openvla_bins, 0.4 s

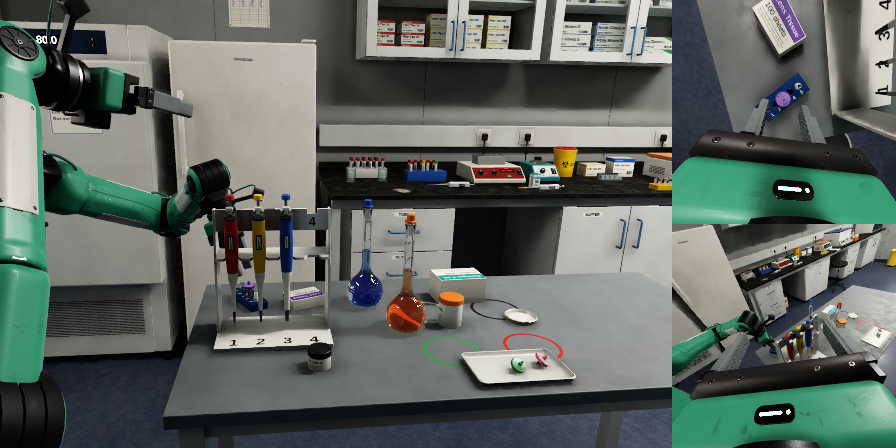R -261 -166 723, 48 1 88, 87 13 -47, 110. L -209 96 1124, 31 93 18, -21 25 -94, 45. Base. Camera 473, 2 -97 -26

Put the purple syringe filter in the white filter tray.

128 128 128 128 128 128 255 135 151 133 128 128 128 105 128 128 128
